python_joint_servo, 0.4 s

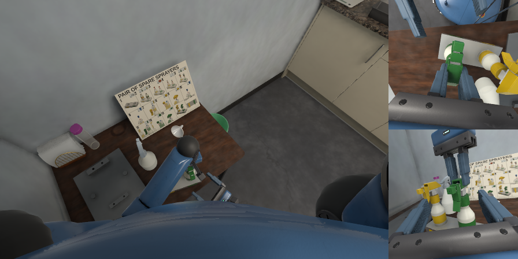R joints -5 -27 63 137 -73 24, 263 -56 168, 69 71 17, 72 -70 0, 94. L joints -41 -2 105 -1 -103 56, 338 -8 196, 1 1 -100, -26 96 0, 24. Torso joints 843. Base. Camera 94 -6 990, 47 -5 -88, -10 -100 0
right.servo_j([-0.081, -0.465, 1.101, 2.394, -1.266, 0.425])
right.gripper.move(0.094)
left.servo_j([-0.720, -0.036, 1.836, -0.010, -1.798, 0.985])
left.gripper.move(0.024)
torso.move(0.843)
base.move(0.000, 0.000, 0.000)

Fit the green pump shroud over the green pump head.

left.servo_j([-0.721, -0.037, 1.836, -0.010, -1.797, 0.985])
left.gripper.move(0.035)
